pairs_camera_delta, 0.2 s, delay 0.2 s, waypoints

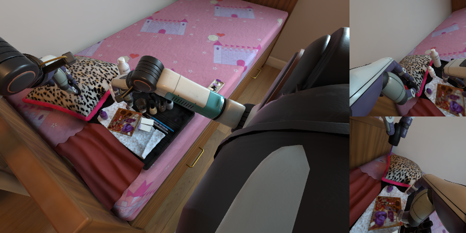R -192 -57 607, -19 58 79, -71 -64 29, 27, tips 15 16 122, 15 79 123, 6 36 87, -8 31 79, -18 32 70. L -298 -88 478, 8 41 91, 50 77 -39, 15, tips 15 -29 122, 23 -60 122, 6 -58 122, -8 -29 64, -17 -31 56. Camera 616, 0 -59 -81

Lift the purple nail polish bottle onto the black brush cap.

R: position x=-27 y=-11 z=+12 rotation rx=-11.5 ry=-5.6 rz=+10.5 grip=+1 thumb thumb_x=+0 thumb_y=+0 thumb_z=+0 index index_x=+0 index_y=+0 index_z=+0 middle middle_x=+0 middle_y=+0 middle_z=+0 ring ring_x=+0 ring_y=+0 ring_z=+0 little little_x=+0 little_y=+0 little_z=+1 | L: position x=+4 y=+15 z=-14 rotation rx=-3.6 ry=-4.1 rz=-4.1 grip=-14 thumb thumb_x=+1 thumb_y=-13 thumb_z=-4 index index_x=-1 index_y=+4 index_z=-1 middle middle_x=+0 middle_y=+6 middle_z=-3 ring ring_x=+0 ring_y=+0 ring_z=-1 little little_x=+1 little_y=+0 little_z=+0
